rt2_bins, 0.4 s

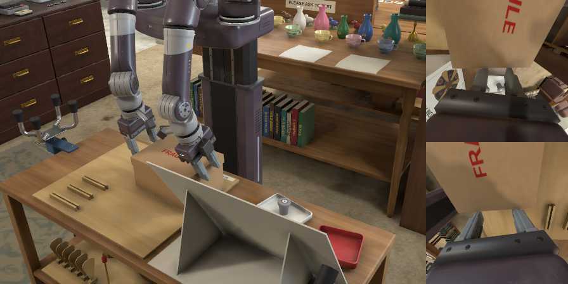R 395 76 109, -23 -5 -97, 97 -6 -23, 64. L 403 325 118, -36 12 -93, -93 4 37, 36. Base. Camera 1219 1000 796, -68 -55 -49, -61 79 -5

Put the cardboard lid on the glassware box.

0 127 128 121 121 118 129 82 127 128 115 122 119 128 157 128 128 128
